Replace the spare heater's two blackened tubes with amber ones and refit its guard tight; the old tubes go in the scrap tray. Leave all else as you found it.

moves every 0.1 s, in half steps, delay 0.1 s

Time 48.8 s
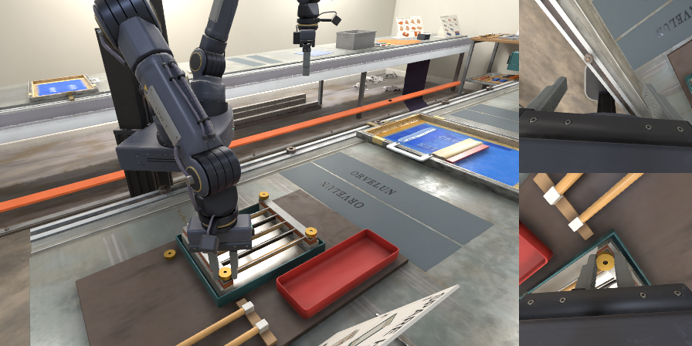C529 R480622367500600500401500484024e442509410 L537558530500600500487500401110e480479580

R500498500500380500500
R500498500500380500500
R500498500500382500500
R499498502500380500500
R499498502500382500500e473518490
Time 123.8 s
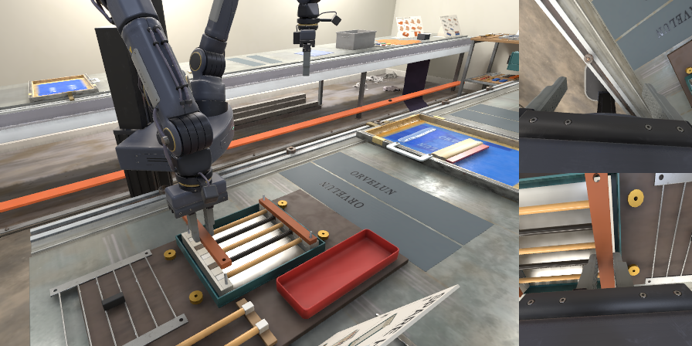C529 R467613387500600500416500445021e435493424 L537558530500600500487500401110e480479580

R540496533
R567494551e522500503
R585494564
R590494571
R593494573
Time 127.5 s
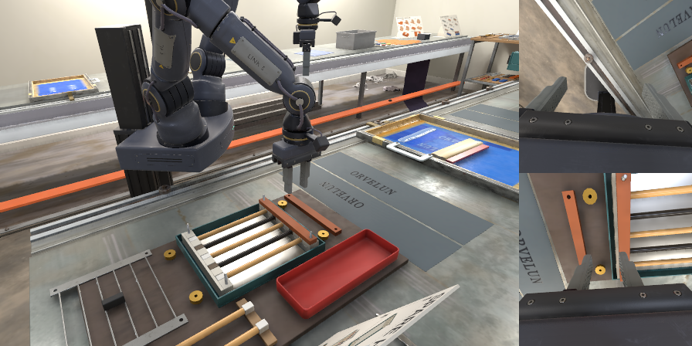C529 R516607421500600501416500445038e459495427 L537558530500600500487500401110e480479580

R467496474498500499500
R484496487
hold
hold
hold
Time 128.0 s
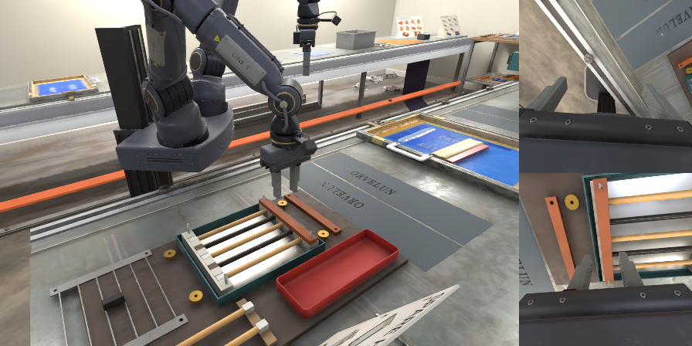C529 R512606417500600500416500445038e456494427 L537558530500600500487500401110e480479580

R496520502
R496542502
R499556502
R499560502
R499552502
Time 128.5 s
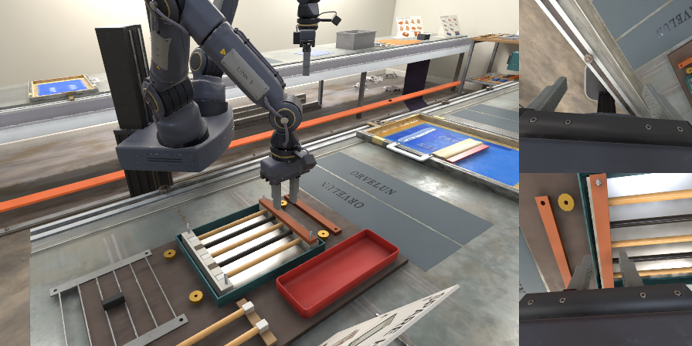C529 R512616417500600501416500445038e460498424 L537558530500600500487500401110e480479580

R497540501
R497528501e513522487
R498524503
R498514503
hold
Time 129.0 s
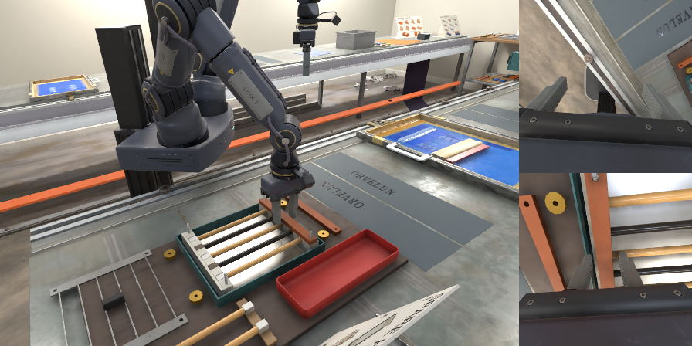C529 R512626417500600500416500445038e465504420 L537558530500600500487500401110e480479580

hold
R499498502500500500462
hold
hold
hold
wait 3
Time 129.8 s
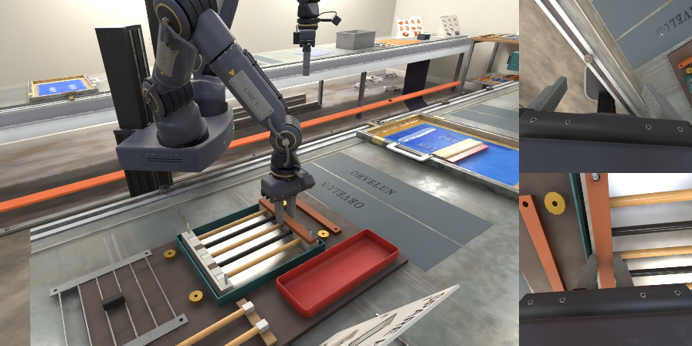C529 R512626417500600500416500445021e465505420 L537558530500600500487500401110e480479580

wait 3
R499482502
R499466502
R499454502
R498450503
R499454502
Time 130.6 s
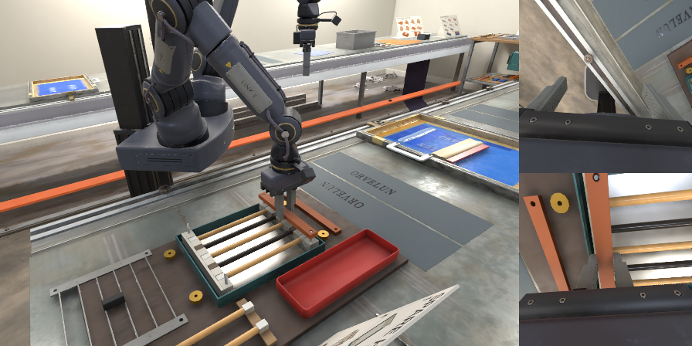C529 R512621417500600500416500445021e462501422 L537558530500600500487500401110e480479580

R499462502
R499478502
R499490502
hold
hold
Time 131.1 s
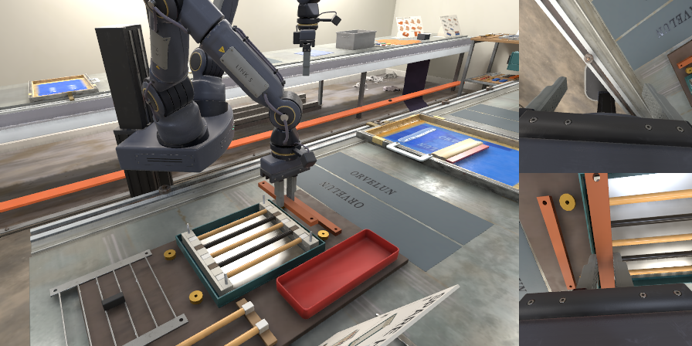C529 R512613417500600500416500445021e459497424 L537558530500600500487500401110e480479580

R515496517
R536494533
R559494553
R575492565
R582492572e561524513
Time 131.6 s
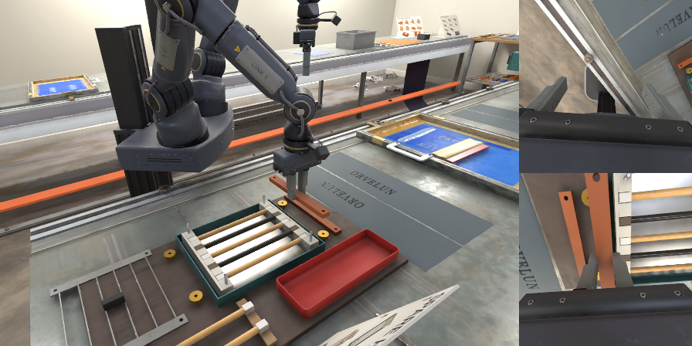C529 R522612425500600500416500445021e464498426 L537558530500600500487500401110e480479580

R580496571500498500500
R568518561
R552546545
R529568526
R509574508
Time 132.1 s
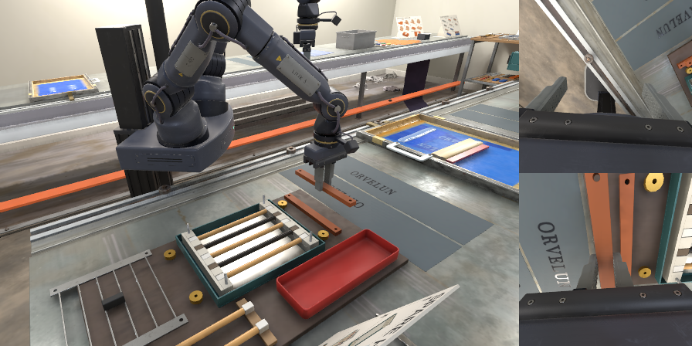C529 R540619441499600500417500444021e481507430 L537558530500600500487500401110e480479580

R497566501
R496552499
R497534501
R499524502500500500517
R499510502
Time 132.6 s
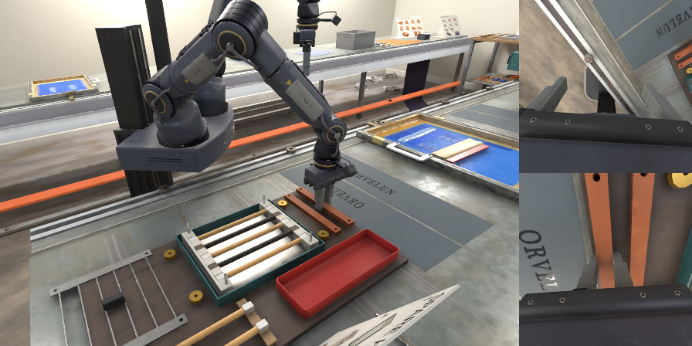C529 R541634441500600501417500444021e490517430 L537558530500600500487500401110e480479580

hold
R497500501
hold
hold
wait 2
R497476501
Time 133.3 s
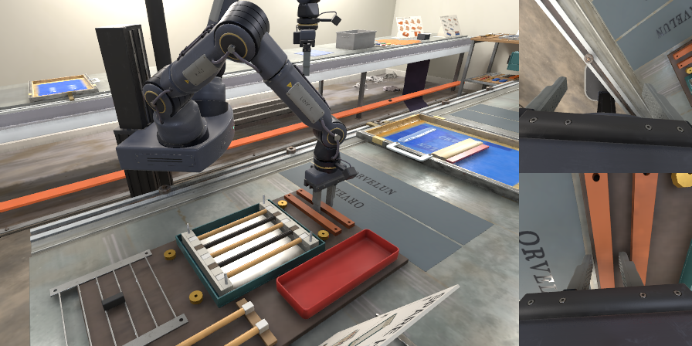C529 R541634441499600501417500444038e490517430 L537558530500600500487500401110e480479580

R499450502e478474497
R501422503e467460500
R496410499e460454503
R486408489500488500500e452452497
R470418473500472500497e443458489
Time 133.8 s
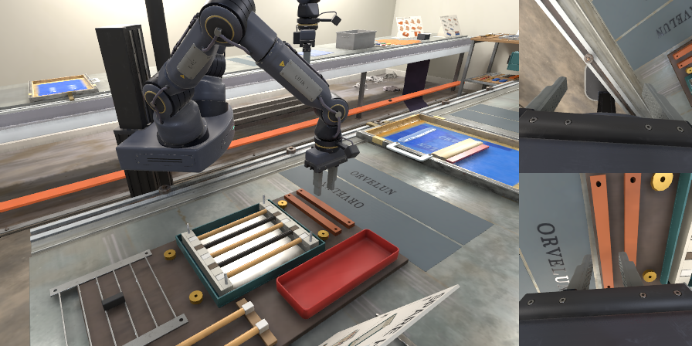C529 R540615440500600500419500441038e480506430 L537558530500600500487500401110e480479580

R449450450502452501500
R430478431502434501500
R423494424503426502496
R421498420504422501491
R420500422503422499500
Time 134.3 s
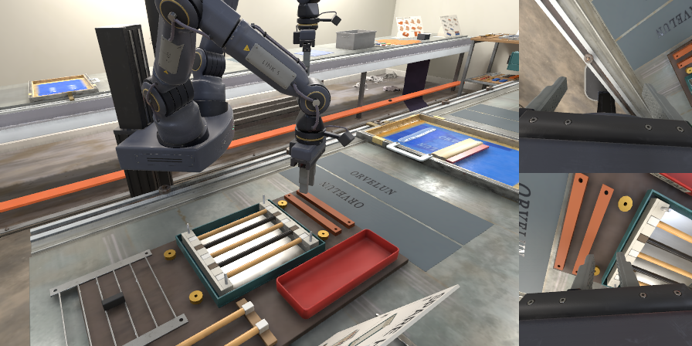C529 R524608424499600502459501409026e465501423 L537558530500600500487500401110e480479580

R418500421503422499496
R418498421503420499500e433504475
R419498419503420499500e434506476
R427502429503428499500e445508481
R435506439503438499500
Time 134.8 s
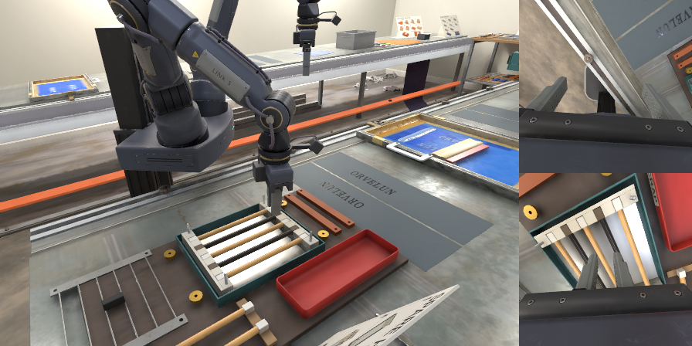C529 R501609400497600504536505407022e444501416 L537558530500600500487500401110e480479580

R457514460501458498500
R476520478501476498500
R490514493500488500500
R496504499
hold
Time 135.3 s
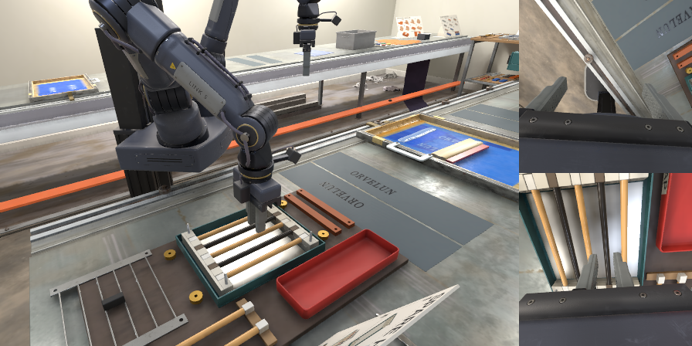C529 R495612394497600505556506417022e440504413 L537558530500600500487500401110e480479580

hold
R498516503
R498536503
R499550504
R499552504
R498544503
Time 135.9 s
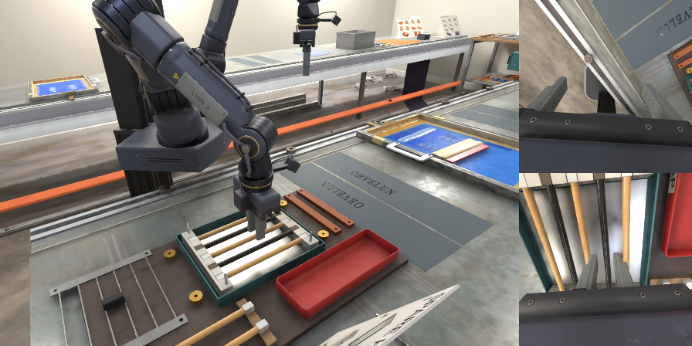C529 R495621394497600505556506417022e443509409 L537558530500600500487500401110e480479580

R498534503
R498526503
R498522503
R498512503
hold
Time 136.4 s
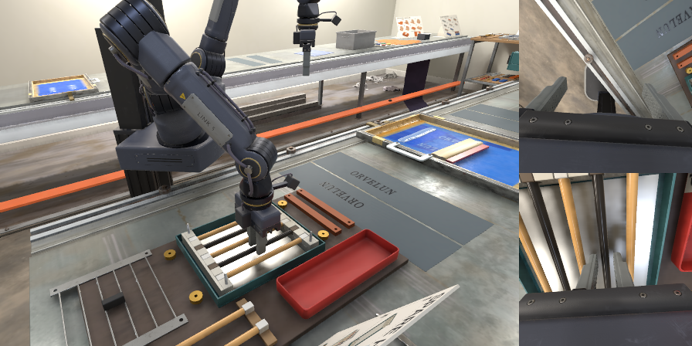C529 R495629395497600505556506417022e445513407 L537558530500600500487500401110e480479580

hold
R497498501498500499478
hold
hold
hold
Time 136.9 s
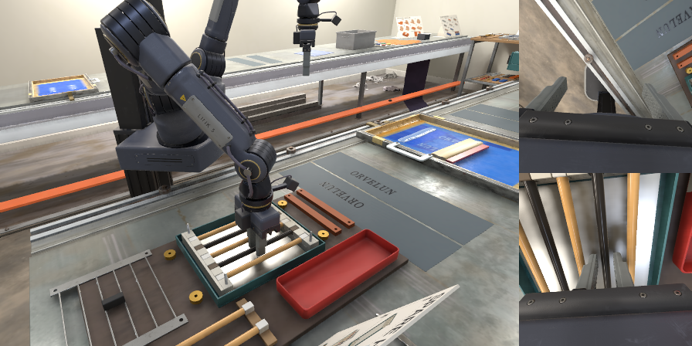C529 R494630395497600504556505417022e445513407 L537558530500600500487500401110e480479580

hold
hold
hold
hold
R498486503
R498472503
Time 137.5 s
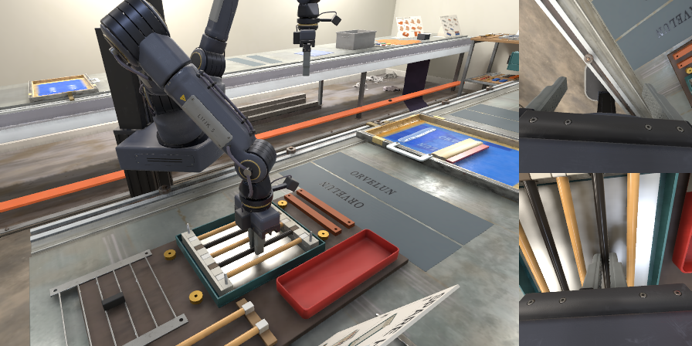C529 R494630395497600504556505417010e445513407 L537558530500600500487500401110e480479580

R499462502
R499460502
R499452502
R501444503e482476517
R498452503e484480513
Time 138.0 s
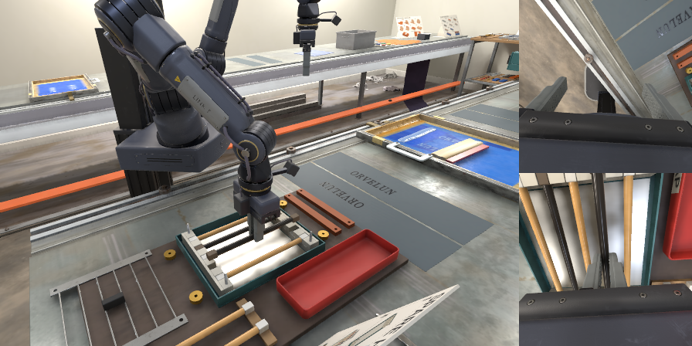C529 R495617395497600504556505417010e441506412 L537558530500600500487500401110e480479580

R498466503
R499482502
hold
hold
hold
R519496493
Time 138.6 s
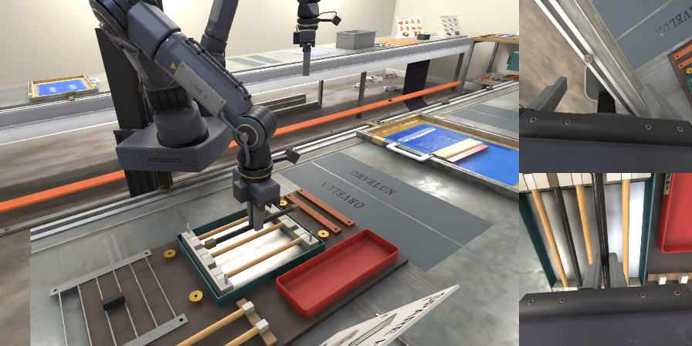C529 R494613395497600504556505417010e440504413 L537558530500600500487500401110e480479580

R544496483497500498500
R572496473495500497500
R592494465493500496500
R605492459492500495500
R605492459490500493500
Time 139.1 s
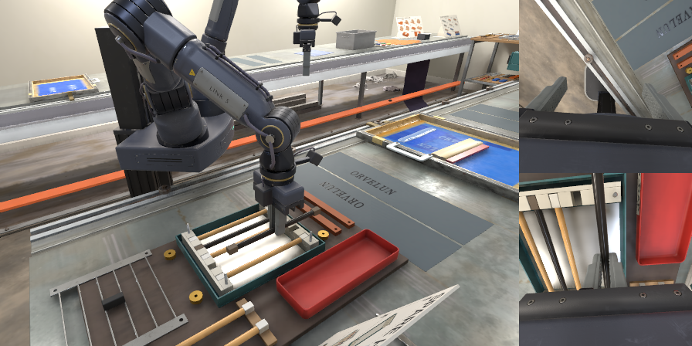C529 R509612389499600502556502417010e448510410 L537558530500600500487500401110e480479580

R604492461490500493500e567554489
R600496460490500493500
R589514465492500495500
R573536471493498496500
R541560484
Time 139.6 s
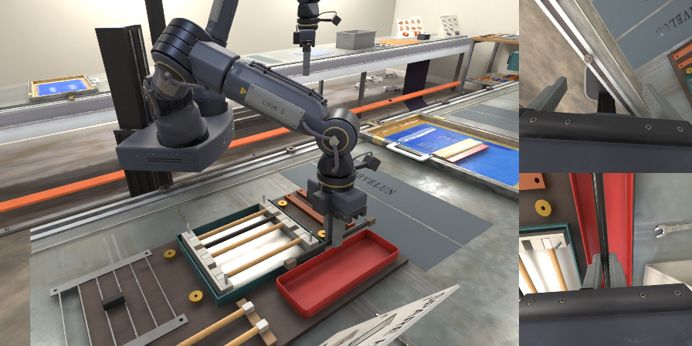C529 R538614377504600494556493417010e470528408 L537558530500600500487500401110e480479580

R514574493497500498500
R500564500
R499548502
R497534501
R497526501500500500510
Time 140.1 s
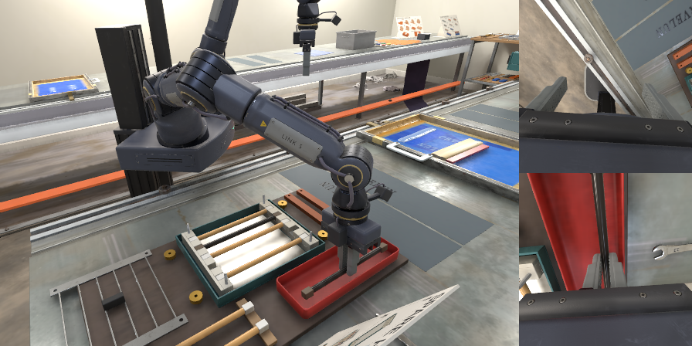C529 R542629375505600492556491418010e474536407 L537558530500600500487500401110e480479580

R498512503500500500509
R498500503
hold
hold
hold
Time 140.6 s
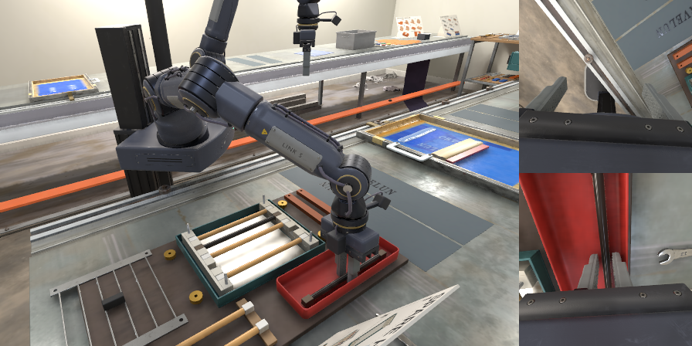C529 R542633375504600492556491418019e474539407 L537558530500600500487500401110e480479580

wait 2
R498480503
R498462503
R498444503
R498436503e486470503
R493422500e482464502
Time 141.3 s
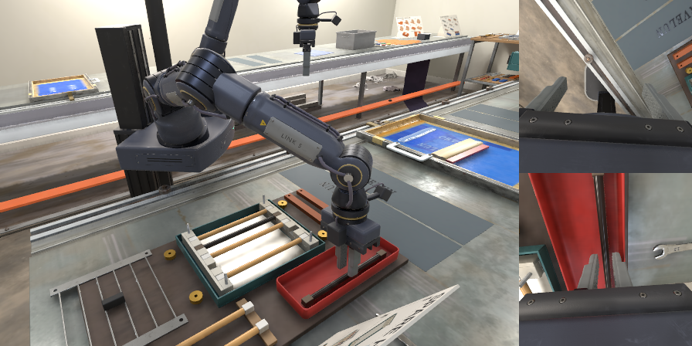C529 R542626376504600492556491418019e473534407 L537558530500600500487500401110e480479580

R484416492
R459430476
R432456461
R412482448
R408494443
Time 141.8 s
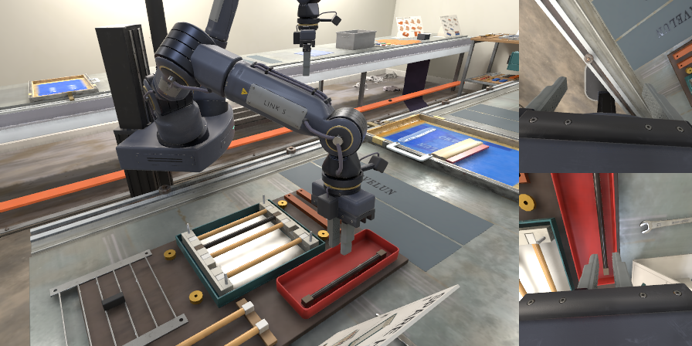C529 R533609370504600492556491418019e464523407 L537558530500600500487500401110e480479580

R405498441498500499500
R404498442
R401496440e439500487
R406498443
R405498441
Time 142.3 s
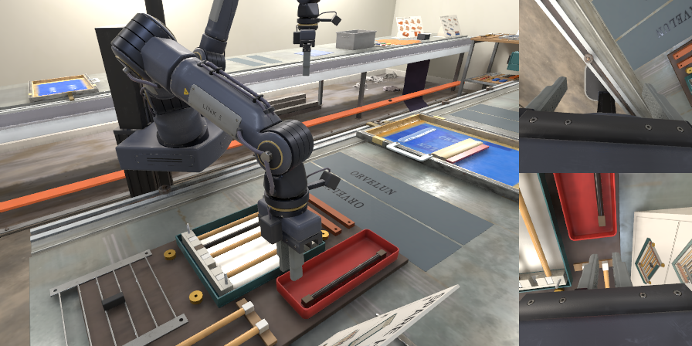C529 R508608354505600492556490418019e447520404 L537558530500600500487500401110e480479580

R405496441
R404496442
R406500443498500499500
R417514451
R437526461
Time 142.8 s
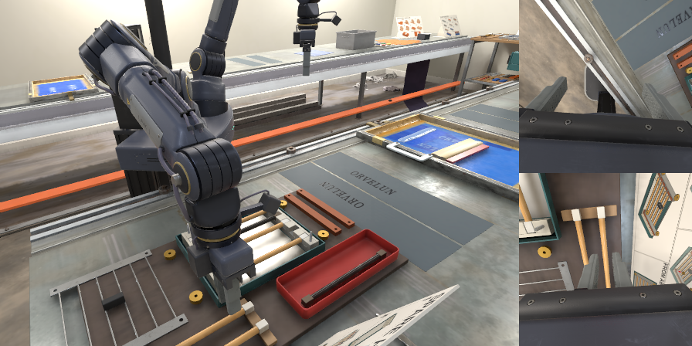C529 R483608338506599492556490418019e435522402 L537558530500600500487500401110e480479580

R460532477
R484530492
R493518500
hold
hold
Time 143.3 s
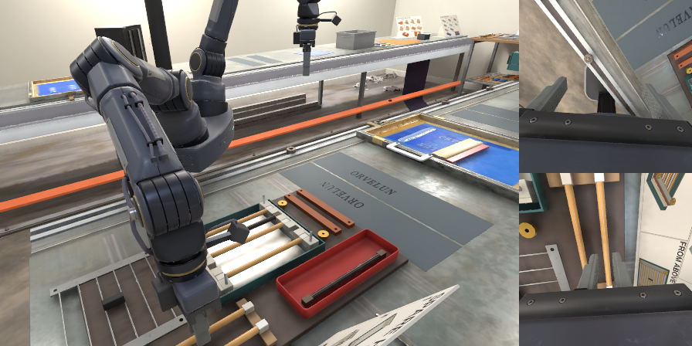C529 R473616332506599492556490418019e432528399 L537558530500600500487500401110e480479580

hold
R502516501
R503536499
R504550498
R502552497
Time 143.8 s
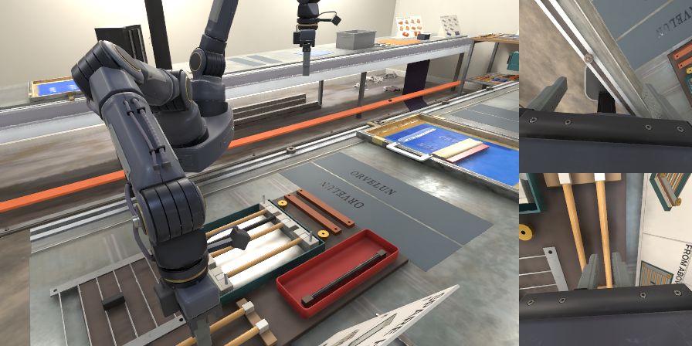C529 R474620332506599491556490418019e432531398 L537558530500600500487500401110e480479580

R502544497e502540489
R501534498
R498526499
R500522500
R499512502
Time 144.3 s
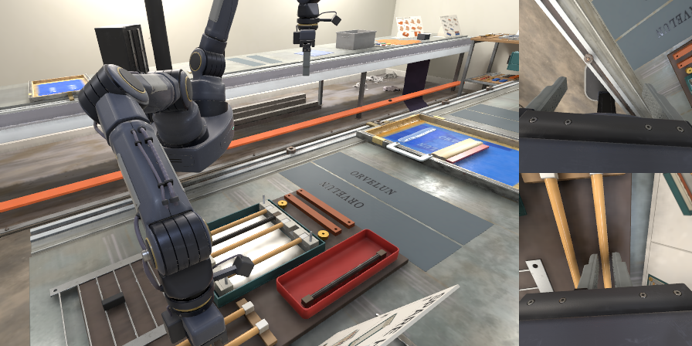C529 R475632330506599491556490418019e433540396 L537558530500600500487500401110e480479580

hold
R499496502
R499496502500500500481
hold
hold
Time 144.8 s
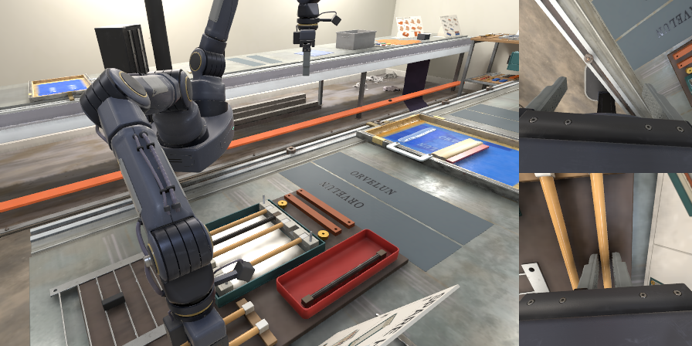C529 R475633330505599492556490418019e434541396 L537558530500600500487500401110e480479580

hold
hold
hold
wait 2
R499484502
R499470502
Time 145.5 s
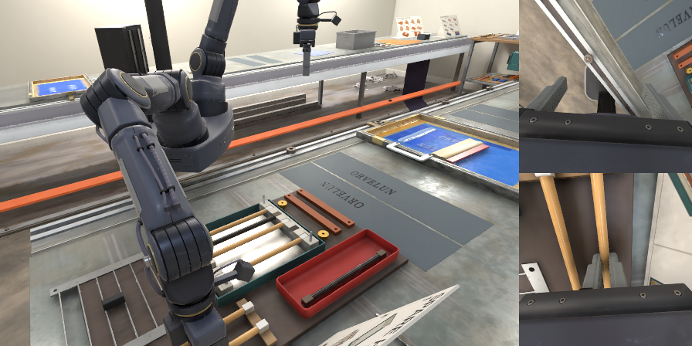C529 R475632330505599492556490418011e434540396 L537558530500600500487500401110e480479580

R499458502
R498452503
R498440503
R498436503
R499444502
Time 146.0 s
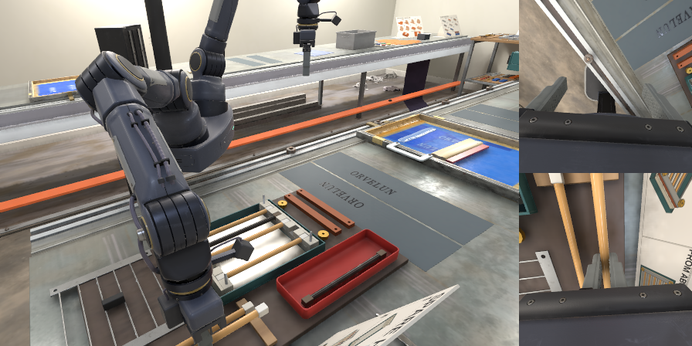C529 R475621330506599491556490418011e433534397 L537558530500600500487500401110e480479580

R499464502
R499478502
hold
hold
hold
R505498522
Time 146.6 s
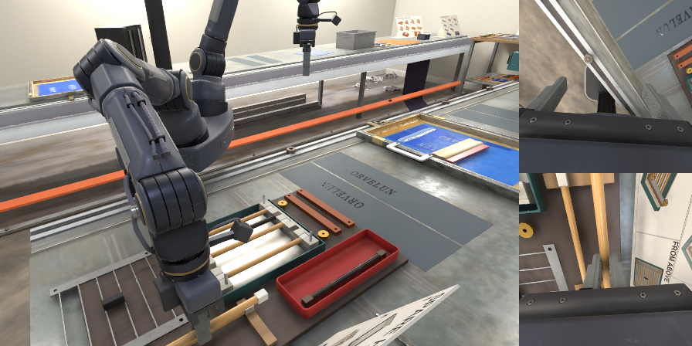C529 R475614330506599492556490418011e433529399 L537558530500600500487500401110e480479580

R513496546
R520494572
R525494593
R529494602e493444529
R531492603e499450528
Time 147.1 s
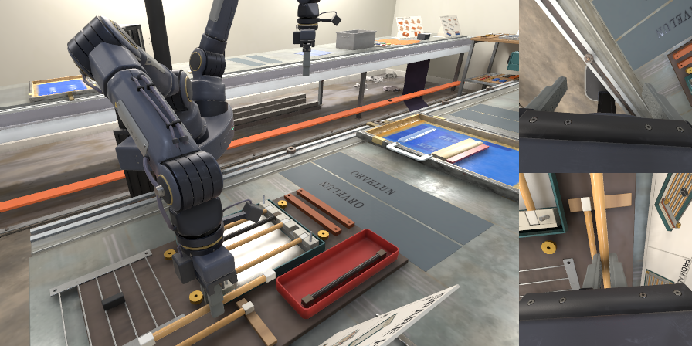C529 R479614345505599491556490418011e431519403 L537558530500600500487500401110e480479580

R531494606501502498500e506450530
R531494606e514454530
R530494608e516458530
R531494603502500501500e520464528
R530498601e522472524
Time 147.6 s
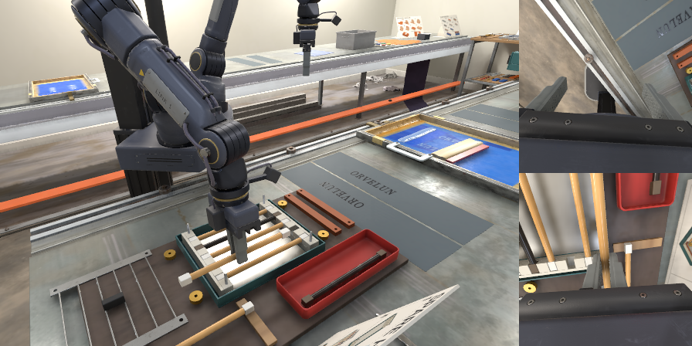C529 R488613373506599491555489417011e433505412 L537558530500600500487500401110e480479580

R527506594e523480520
R520528575e527500503
R513548549e529518485
R505550525
R502538508
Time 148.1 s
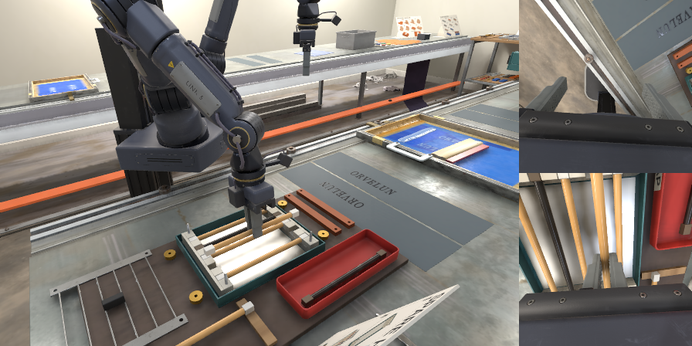C529 R494618394505600492555490417011e440503414 L537558530500600500487500401110e480479580

R499518502
hold
hold
hold
R494500501511500509500
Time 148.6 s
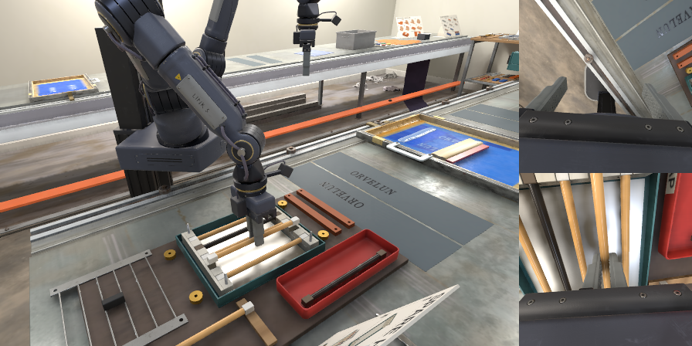C529 R495624394505600492555490417011e442505412 L537558530500600500487500401110e480479580

R493502500521500519500
R494504501526502522500
R495504504526500519500
R495504504518500512500
R498506503
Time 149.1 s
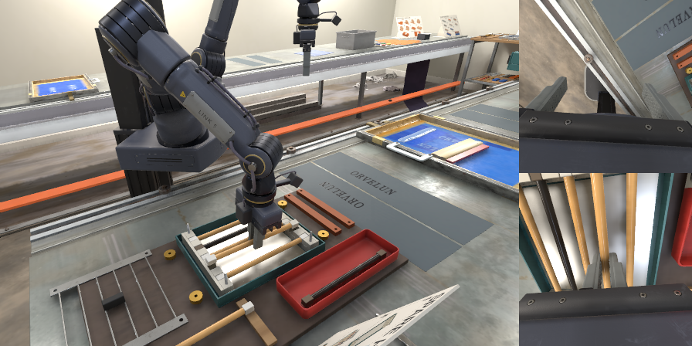C529 R494625394490599512554516418011e445515406 L537558530500600500487500401110e480479580

R499506502
R499506502
R501502503
hold
R501498506
